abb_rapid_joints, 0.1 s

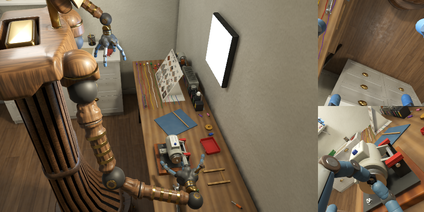R joints 85 23 -66 70 103 -102 73, 551 -334 966, 20 97 -11, 7 -13 -99, 13, tips 0 -15 163, 122 0 174, 0 17 162, -121 0 174. L joints 107 124 -111 139 100 -52 83, 329 529 1216, 0 0 -100, -49 -87 0, 195, tips 0 110 179, 110 0 179, 0 -110 179, -110 0 179. Torso joints 534. Base. Camera 71 -1170 2166, 28 71 -64, 94 -34 2
T_ROB_R: MoveAbsJ [84.9,23.1,-65.8,69.6,102.6,-101.6,73.1], vmax, fine, tool0;
T_ROB_R: g_MoveTo 12.7;
T_ROB_R: Set_thumb [0.0,-15.4,162.7];
T_ROB_R: Set_index [122.2,0.2,174.0];
T_ROB_R: Set_middle [-0.4,16.9,162.4];
T_ROB_R: Set_ring [-120.8,0.0,174.2];
T_ROB_L: MoveAbsJ [106.9,124.0,-111.4,139.1,100.3,-51.5,82.9], vmax, fine, tool0;
T_ROB_L: g_MoveTo 195.4;
T_ROB_L: Set_thumb [0.0,109.7,178.8];
T_ROB_L: Set_index [109.8,0.0,178.8];
T_ROB_L: Set_middle [0.0,-109.8,178.8];
T_ROB_L: Set_ring [-109.8,0.0,178.8];
Set_torso [534.3];
Set_base [0.0,0.0,0.0];

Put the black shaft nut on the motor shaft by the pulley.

T_ROB_R: MoveAbsJ [82.6,23.3,-64.4,60.5,105.8,-104.3,69.6], vmax, fine, tool0;
T_ROB_R: g_MoveTo 0.0;
T_ROB_R: Set_thumb [0.0,-13.5,161.0];
T_ROB_R: Set_index [121.8,0.2,174.2];
T_ROB_R: Set_middle [-0.4,13.3,159.8];
T_ROB_R: Set_ring [-120.8,0.0,174.1];
